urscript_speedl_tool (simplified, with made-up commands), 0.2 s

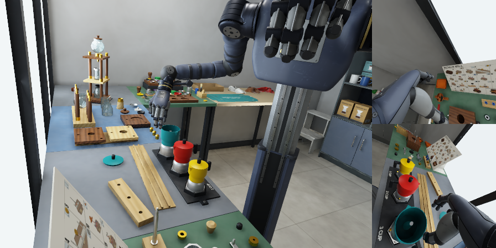R -64 371 987, 0 100 0, -22 0 -98, 64, tips 15 7 124, 24 87 125, 6 85 125, -10 40 66, -22 39 60. L 119 1 299, 0 100 0, 50 0 87, 96, tips 15 12 123, 21 -106 124, 4 -106 125, -13 -107 122, -28 -104 102. Base. Camera 538, 4 35 94, 99 -11 0

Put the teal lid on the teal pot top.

right: speedl(in_tool([-0.118, 0.089, 0.063, 0.01, -0.01, 0.22]), a=5)
right: rq_move(142)
right: set_thumb([0.000, 0.038, -0.001])
right: set_index([0.001, -0.039, -0.001])
right: set_middle([0.000, -0.034, -0.001])
right: set_ring([0.000, 0.000, 0.000])
right: set_little([0.000, 0.000, 0.000])
left: speedl(in_tool([0.000, 0.000, 0.000, 0.00, 0.00, 0.00]), a=5)
left: rq_move(0)
left: set_thumb([0.000, 0.000, 0.000])
left: set_index([0.000, 0.000, 0.000])
left: set_middle([0.000, 0.000, 0.000])
left: set_ring([0.000, 0.000, 0.000])
left: set_little([0.000, 0.000, 0.000])
set_base([0.000, 0.000, 0.00])
